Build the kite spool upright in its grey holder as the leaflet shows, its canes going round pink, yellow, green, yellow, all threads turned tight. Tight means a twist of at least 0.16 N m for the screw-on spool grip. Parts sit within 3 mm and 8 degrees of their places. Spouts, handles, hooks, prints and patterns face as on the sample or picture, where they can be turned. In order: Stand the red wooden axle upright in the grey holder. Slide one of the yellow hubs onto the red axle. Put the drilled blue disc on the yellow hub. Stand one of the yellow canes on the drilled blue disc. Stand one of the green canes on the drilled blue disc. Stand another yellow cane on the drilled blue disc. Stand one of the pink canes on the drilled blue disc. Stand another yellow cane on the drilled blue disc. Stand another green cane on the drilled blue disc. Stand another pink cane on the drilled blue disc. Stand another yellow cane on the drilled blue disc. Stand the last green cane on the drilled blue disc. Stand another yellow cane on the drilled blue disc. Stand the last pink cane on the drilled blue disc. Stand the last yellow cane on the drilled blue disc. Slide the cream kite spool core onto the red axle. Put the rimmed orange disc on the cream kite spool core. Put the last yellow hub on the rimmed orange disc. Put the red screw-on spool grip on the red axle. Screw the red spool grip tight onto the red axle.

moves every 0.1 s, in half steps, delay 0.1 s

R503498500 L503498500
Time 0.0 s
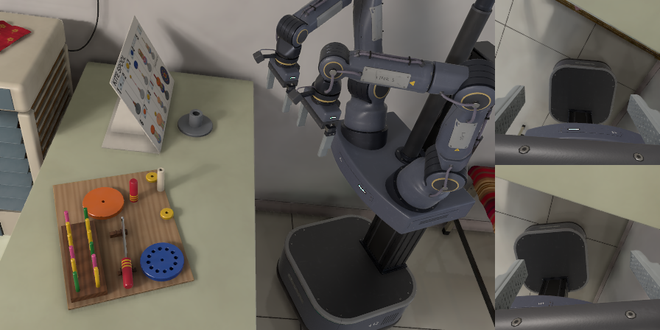C544 R552722553500600500462500593110e607640604 L568703487500600500462500593110e645640472

R503494500 L503494500
R503482500e499484499 L503482500e500484500
R501466499e499466499 L501466501e500466500
R500452500e499456499 L501452501e499456501
R501446501e500456500 L503448500e499456501
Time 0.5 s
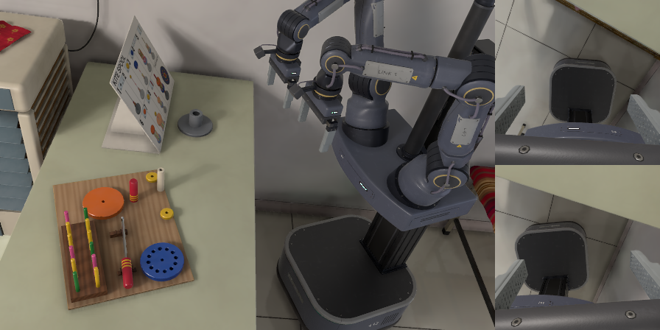C544 R552717553500600500462500593110e607637604 L568698487500600500462500593110e645637472

R503448500e501456501 L503448500e500456500
R503454500e500456500 L503452500e499456499
R503456500e499456499 L501456499e499456499
R503458500e499458499 L501458499e497458500
R503456500e499458499 L503458500e499458501
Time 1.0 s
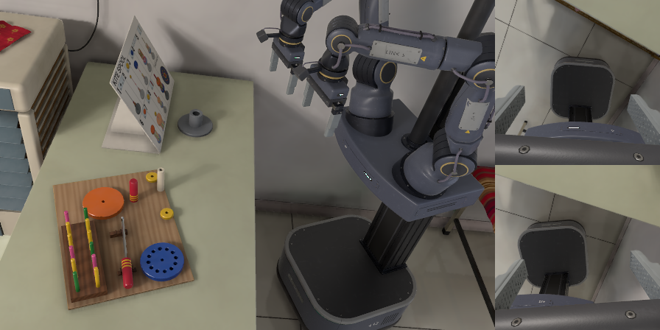C544 R552705553500600500462500593110e607625604 L568686486500600500462500593110e645625472

R503462500e497458500 L503462500e500458500
R503474500e496462499 L503474500e499462499
hold
hold
hold
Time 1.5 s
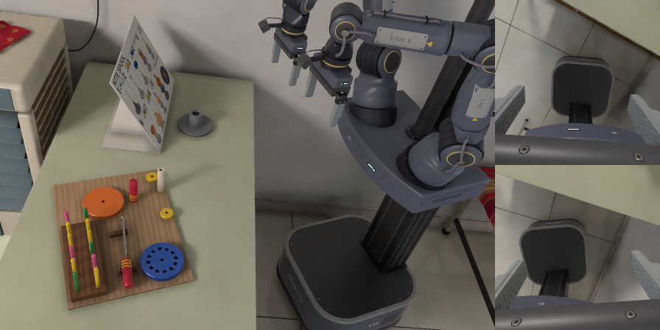C544 R552699553500600500462500593110e606616604 L568679486500600500462500593110e645616472

hold
hold
B501501498
B507506490
B515514476
B525523461
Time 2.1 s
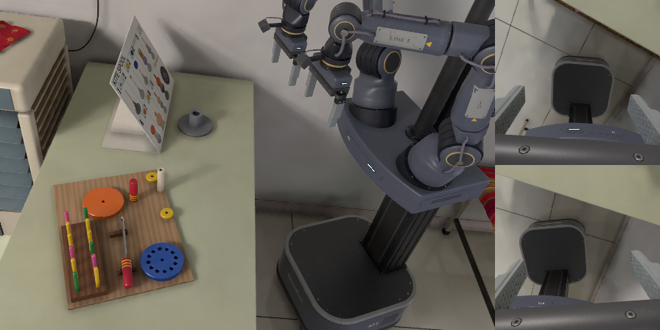C544 R552698554500600500463500593110e607616604 L567679487500600500463500593110e644616471

B533529449
B541535439
B547539430
B550541425
B552543421
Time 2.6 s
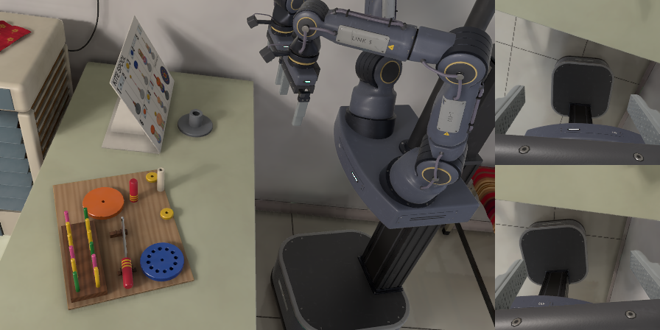C544 R544698553500600500481500598110e607616593 L546679485500600500481500598110e618616456

B551542423
B549541426
B543537434
B538532442
B529525455
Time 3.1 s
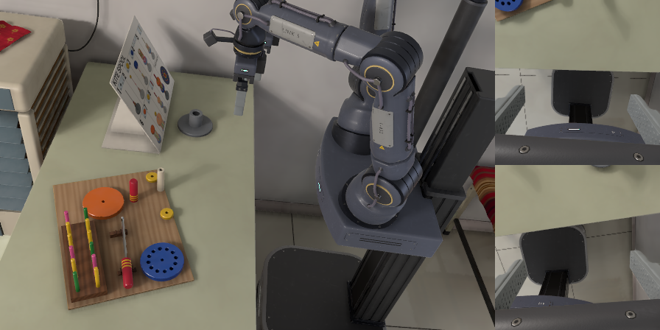C544 R533699557500600500509500600110e605616578 L516679490500600500509500600110e579616443

B520518468
B511510483
hold
hold
hold
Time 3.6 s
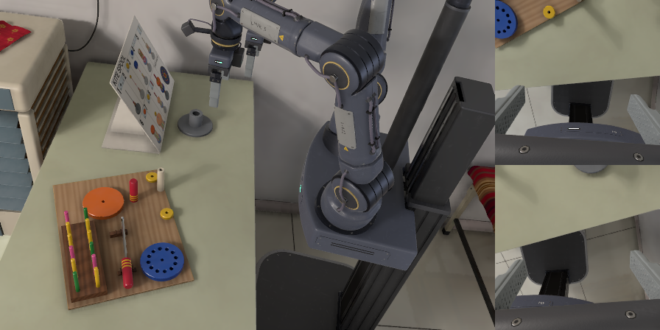C544 R529698559500600500519500598110e603616572 L506679494500600500519500598110e563616441

hold
hold
hold
hold
L491518483496508496460
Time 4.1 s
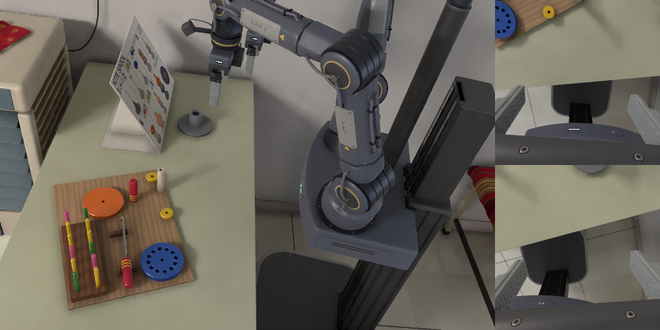C544 R529699559500600500518500598110e603616572 L506679494500600500518500598110e563616441

L478540468490516490460
L466560455486522486460
L461568448486526483500
L460572444484528482460
L460572444483530483460
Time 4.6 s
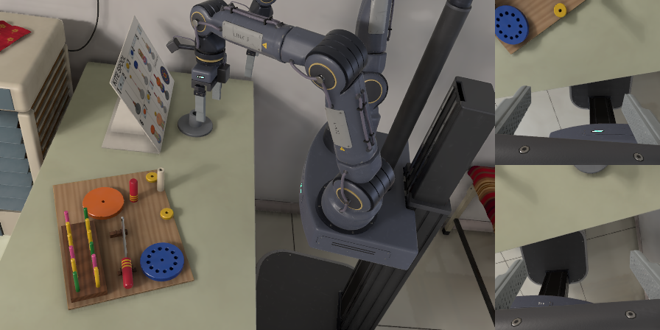C544 R529699559500600500518500598110e602616572 L500690486509599491533506594090e555619444

L458572445483530483460
R503500503 L458570445483528483469
R510500521499492507500 L458570443483528483500
R519500544497482514500 L457568444483528483500
R526500562497476517500 L458568445483528483500
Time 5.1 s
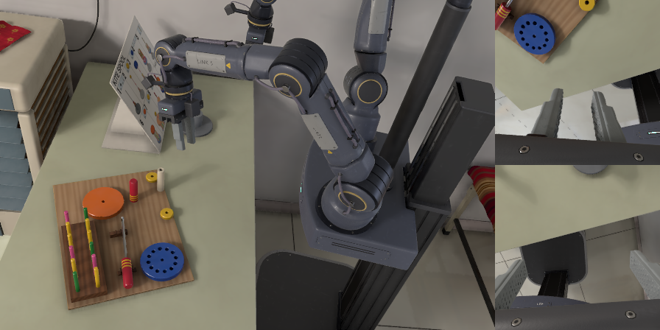C544 R529699560498600499516501599110e604616573 L488710472520594472558512581030e540630449

R528502572497474520500 L458570445483528483500
R529502573497472523500 L457570447483528483500
R531502572497472523500 L455568445484528485500
R529502570499472521500 L457568444484528485500
R529502573499472521500 L454570444483530483500
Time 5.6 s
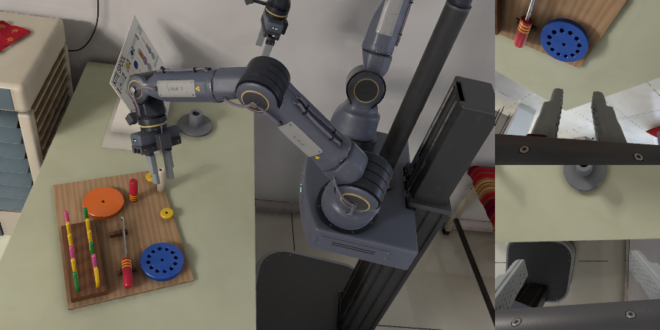C544 R536699578481598494492505600110e621615571 L476728458525584452578512562030e526645454

R529502573496472521500 L454568444483530483500
R528500572496472521500 L455566445484528485500
R528500572499470521500 L454568444483528483500
R529500568499472521500 L456566448484528485500
R528502560499474518500 L460558455486524486500
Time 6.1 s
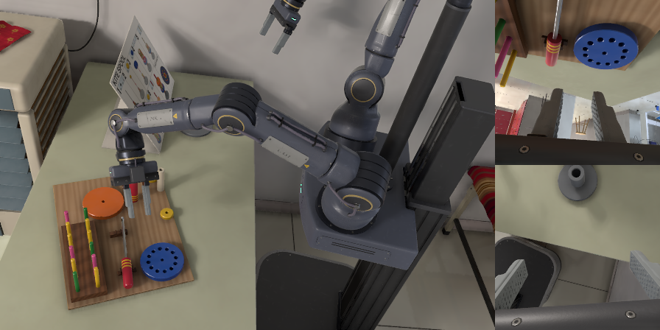C544 R543700598465592484467503594110e626615569 L464746443523572434592505538030e515666458

R523500551499478516500 L468544464490520490500
R513500530 L484526479494512494500
R506498508500496503500 L496506493
hold
hold
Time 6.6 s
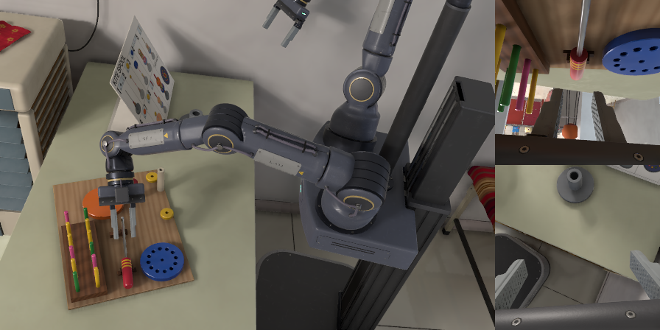C544 R548700609458588477453500588110e621615570 L457756436519564426597500524030e512680460

hold
hold
R503498497
L503498497
R503498497
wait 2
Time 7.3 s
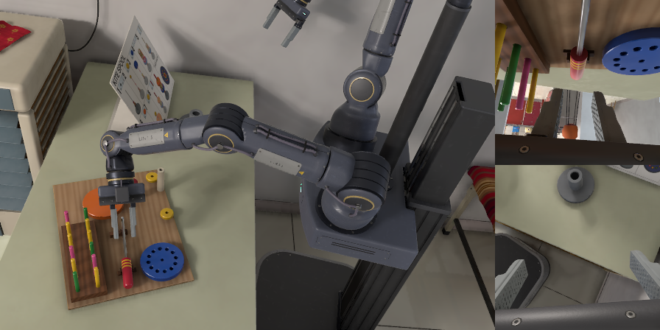C544 R548700608458588477453500588110e622615570 L457756436518565426597500524030e512679460

L501524499
L500550497500498500500
L500566497
L500560497
R503498497 L501554499
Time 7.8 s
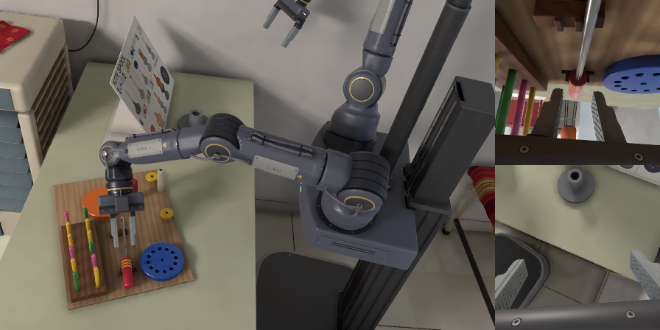C544 R548700608458588477453500588110e622615570 L457767436519564426597500525030e511690461

R503498497 L501546499
L503526497
L503508497
hold
L501500499500500500470
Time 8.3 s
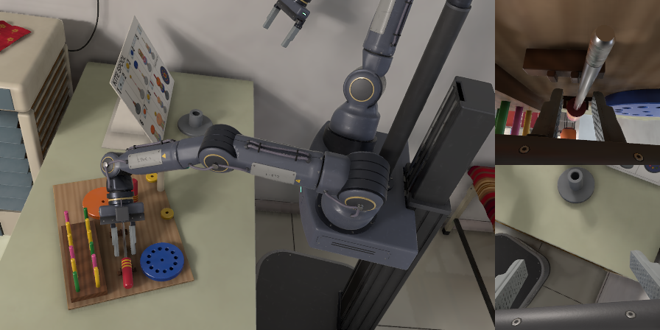C544 R548700608458588477453500588110e622615570 L457774436519564426597500525030e511696461

L501498499
hold
hold
hold
hold
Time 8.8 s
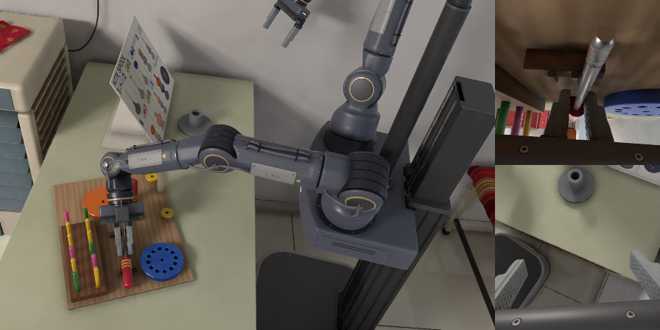C544 R548700608458588477453500588110e622615570 L457774436519564426597500525008e511696461

hold
hold
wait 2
L501472499
L501444501
L510424515504500501500
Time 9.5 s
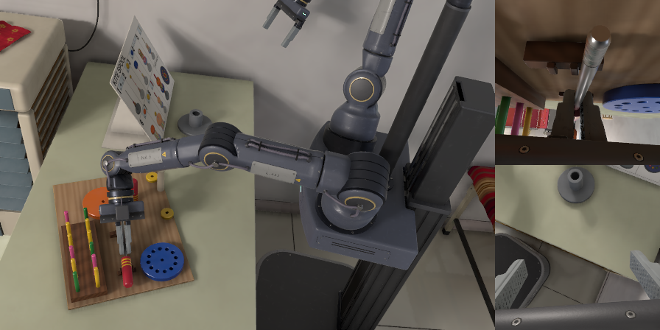C544 R548700608458588477453500588110e622615570 L457770436519564426597500525006e511694461

L520426534510500501500
L530438558520502503500
L539452580525504503500
L548460594530504504500
L549466598531504502500e525428491
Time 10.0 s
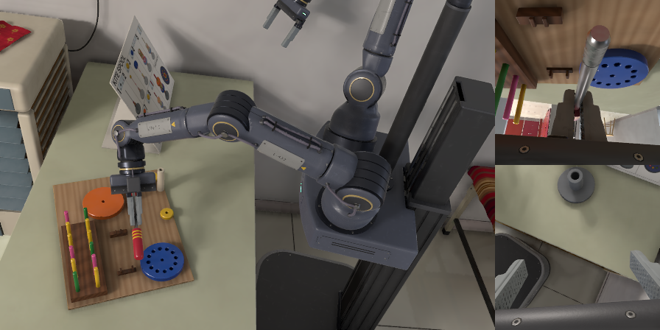C544 R548700608458588477453500588110e622615570 L463755449516575436597499522006e514671461

L549470601533504504500
L546470598533504504500
L548468600533504504500
L548468603533504504500
L545470603533504504500
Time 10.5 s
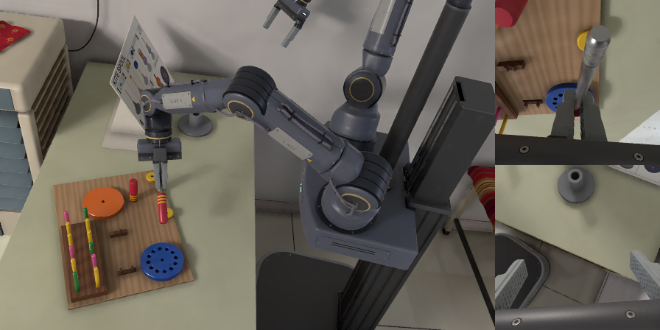C544 R548700608458588477453500588110e622615570 L476747476511591460598496518006e521653459

L542470606533504504500
L538470604534504502500
L534472608535504504500
L530472610535504504500
L525474611535504504500
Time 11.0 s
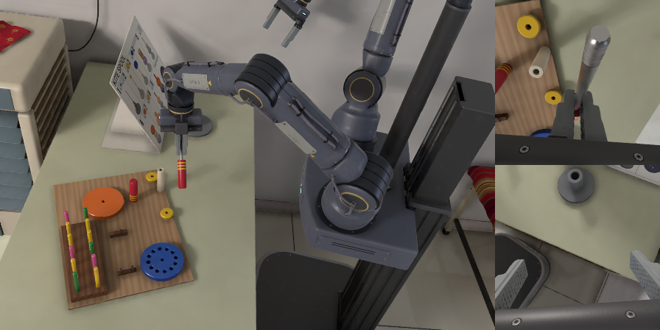C544 R548700608458588477453500588110e622615570 L486740504506599488599495513006e527645458

L523472614537504505500
L518474613537506505500
L514476617537506505500
L508478617537504505500
L506480614537504505500
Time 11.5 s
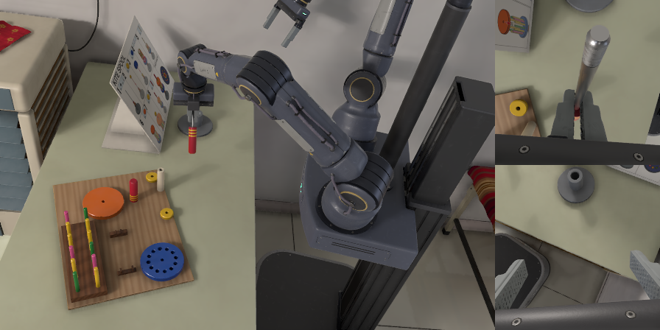C544 R548700608458588477453500588110e622615570 L490734535503598520600496507006e528645461

L503478615537506505500
L501480616537506505500
L499480616537504505500
L499482613537504505500
L500488606537504505500
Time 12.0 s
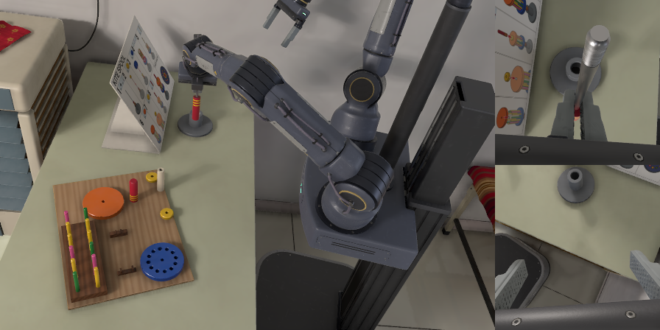C544 R548700608458588477453500588110e622615570 L491729566500586551600499502006e525652469

L501510574527504504500
L501530542516502504500
L500526514
L501510501503500500500
L500498497
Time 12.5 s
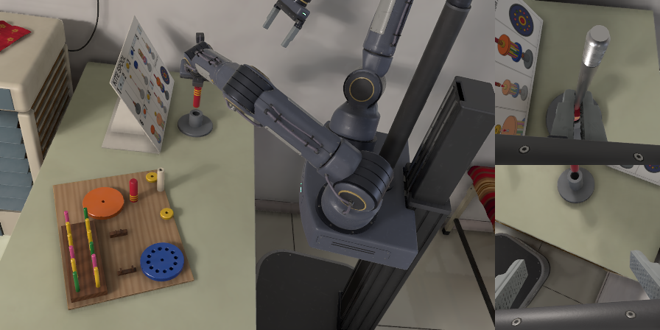C544 R548700608458588477453500588110e622615570 L491732580499577564600501499006e522662475

hold
L503502497
L504516496
L504530496
L504532496
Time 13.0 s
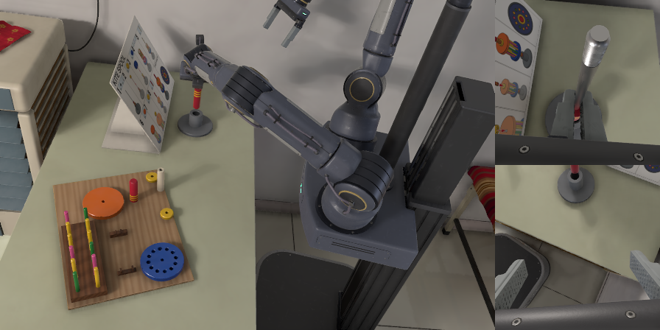C544 R548700608458588477453500588110e622615570 L491734580500576564600501499006e521663474

L503526497
L501520496
L503518497
L503510497
hold
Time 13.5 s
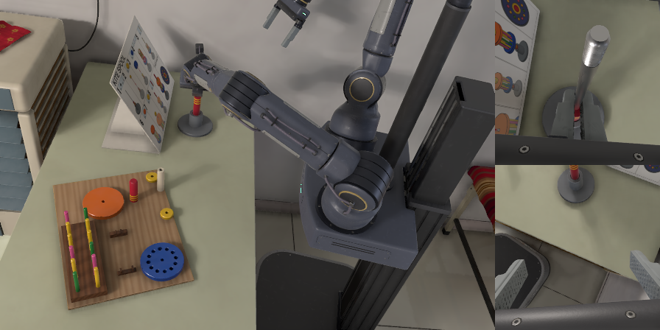C544 R548700608458588477453500588110e622615570 L491741580500577564600501499006e520667475

L500498497500502500500
hold
L501498499500500500500
hold
hold
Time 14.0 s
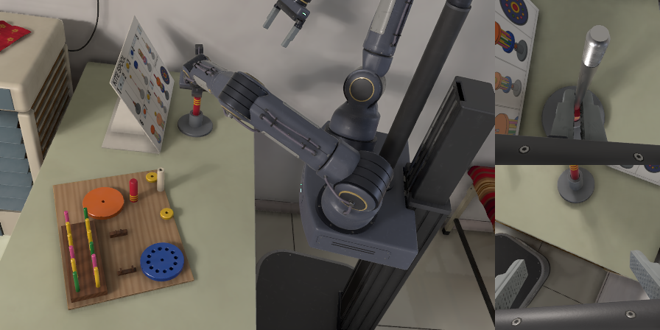C544 R548700608458588477453500588110e622615570 L491742580500577564600501499006e520667475

hold
hold
L501496496
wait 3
L503514497
L503528497
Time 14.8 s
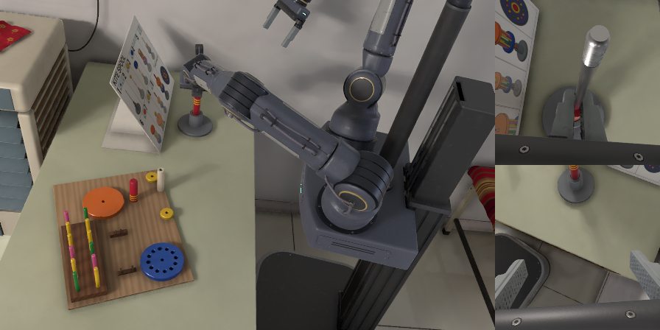C544 R548700608458588477453500588110e622615570 L491741580500577564600501499006e520667475

L503538497
L501534499
L501526499
L503516497
L501508496
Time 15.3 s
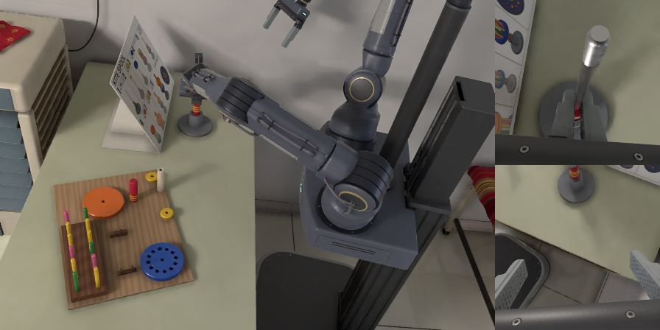C544 R548700608458588477453500588110e622615570 L491750580500577564600501499006e519672476

hold
hold
hold
L503498497499500499524
hold
hold
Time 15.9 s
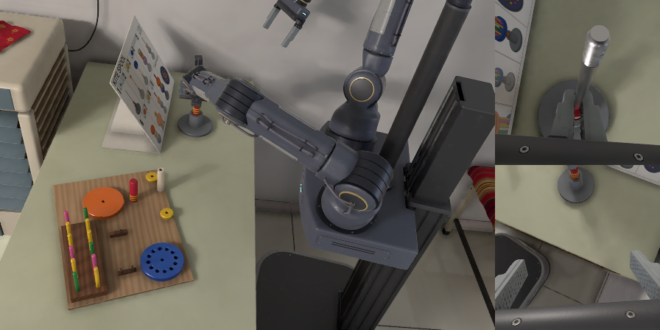C544 R548700608458588477453500588110e622615570 L491751580500577564600500499006e518673476

L503498497
hold
hold
L500486489
L501466470
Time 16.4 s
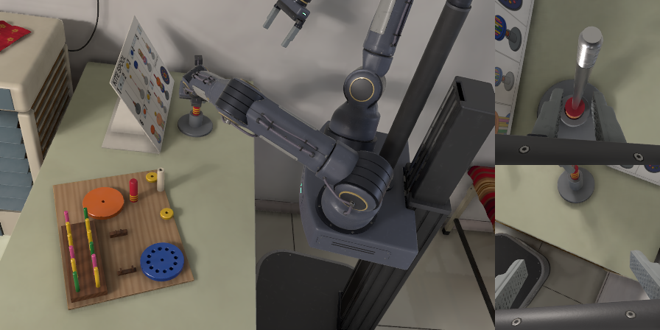C544 R548700608458588477453500588110e622615570 L491751580501577564600500499030e518673476

L504454448496502504523
L510456426487506507500e505440452
L516472415477510509500
L519492412469514512500
L522506415466516515500
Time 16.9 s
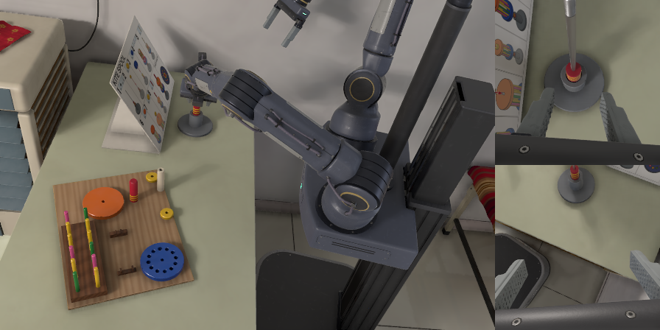C544 R548700608458588477453500588110e622615570 L493742563499584555600505494053e520660467

L523510416466516515500
L520510413465514513500
L519510412465514513500
L513510415465516513500
L506512414463516515500
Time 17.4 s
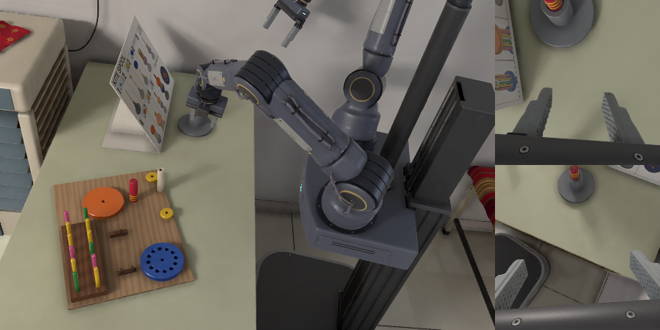C544 R548700608458588477453500588110e622615570 L498745542493596528597513478053e527647465

L499514412465516516500
L495516414466514515500
L490518415465514513500
L485520415465516513500
L481520414466516515500
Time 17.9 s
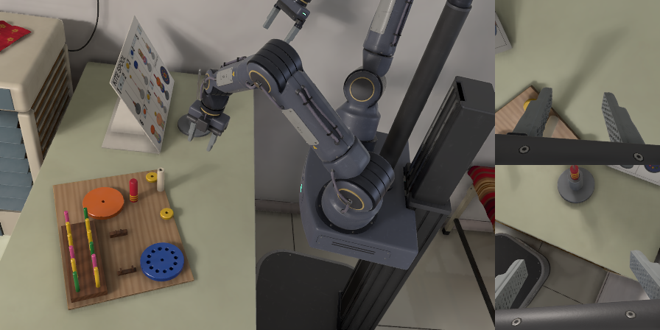C544 R548700608458588477453500588110e622615570 L496749520483598499590515460053e533640467

L478520414465516516500
L476520415465514516500
L472522417466514515500
L469522417466514515500
L468522416466516515500
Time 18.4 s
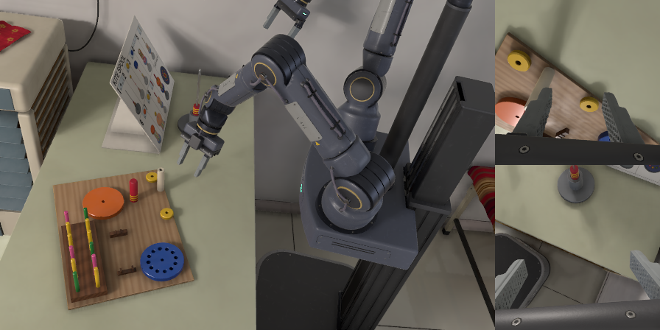C544 R548700608458588477453500588110e622615570 L489755498468591473582512443053e535640472

L466522417466516515500
L465524418466514515500
L464524423468514513500
L467520431470512513500
L477512449479508510500
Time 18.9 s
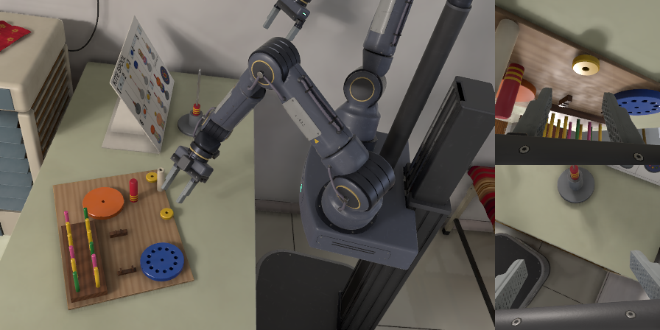C544 R548700608458588477453500588110e622615570 L480762478453575453572502431053e534647481

L490506473
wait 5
L501500499
hold
hold
hold
L503514500500502500500
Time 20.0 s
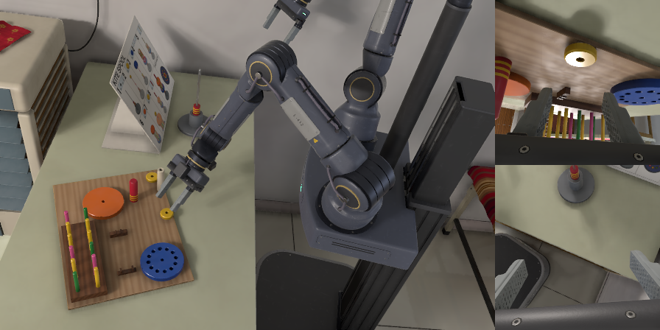C544 R548700608458588477453500588110e622615570 L478763473449570449570500429053e533650484

L503530500
L501538499
L500536500
L500532500
L501530499
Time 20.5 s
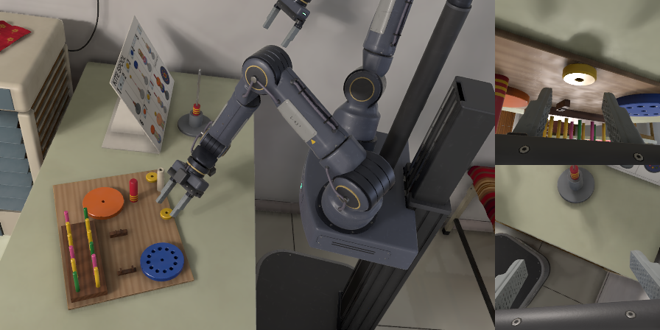C544 R548700608458588477453500588110e622615570 L478770473449570450570500428053e532656487

L501518496
hold
hold
L501498499500500500479
hold
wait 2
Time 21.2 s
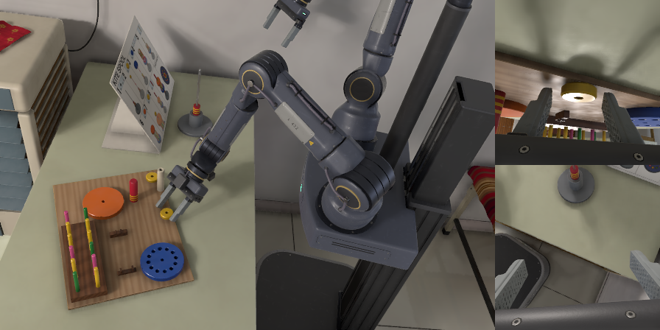C544 R548700608458588477453500588110e622615570 L477774473449569450570500428053e530660489

hold
hold
hold
hold
L503472500500500500495
L502444507500502500500
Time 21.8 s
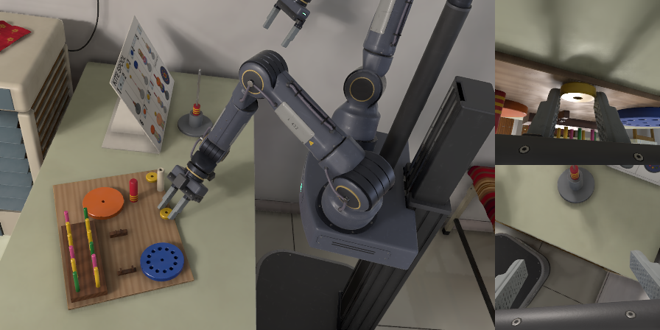C544 R548700608458588477453500588110e622615570 L478774473449569450570500428036e530660489

L502426530501506501500
L503426551500512500500
L504426573500518500500
L504430585500520500500
L505434592500520500500
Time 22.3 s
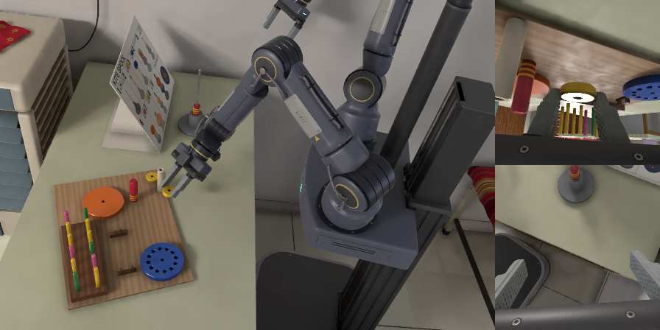C544 R548700608458588477453500588110e622615570 L478757483445570454564500423035e537647486

L504436590500520500500
L505438592500522500500
L504440590501520501500
L505444595501520501500
L505448592500520500500
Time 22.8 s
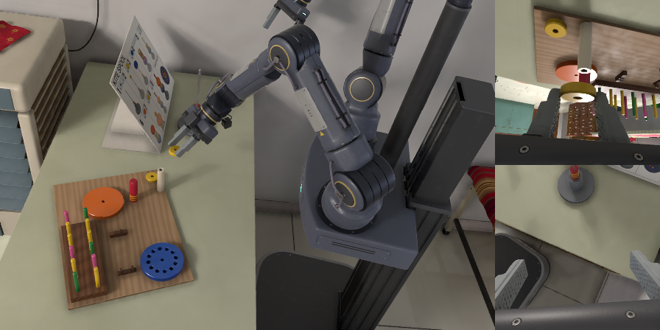C544 R548700608458588477453500588110e622615570 L479741508437570465548500412035e545640487

L505452592500522500500
L504456590501522501500
L504458590501522501500
L507460593500522500500
L505462592500520500500
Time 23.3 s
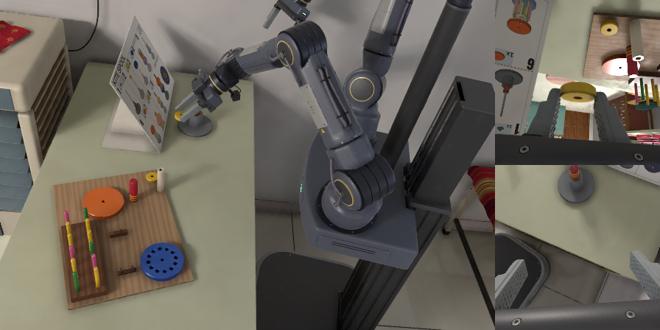C544 R548700608458588477453500588110e622615570 L480729533432570478531500405035e549640491

L505464589501520501500
L507466590501522501500
L507468588500520500500
L507468590500520500500
L507470588501520501500
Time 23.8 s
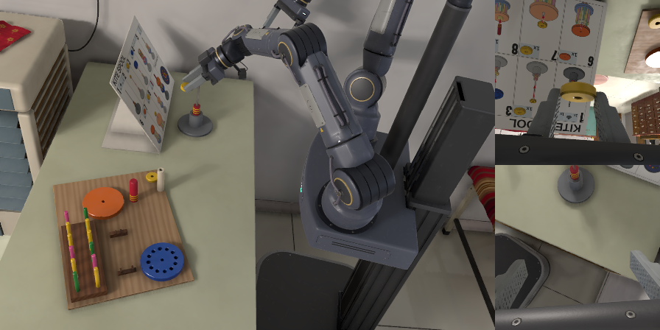C544 R548700608458588477453500588110e622615570 L481720557429570490513499401035e550645497

L507474576501518501500
L505478561501516501500
L503486534
L502494513
hold
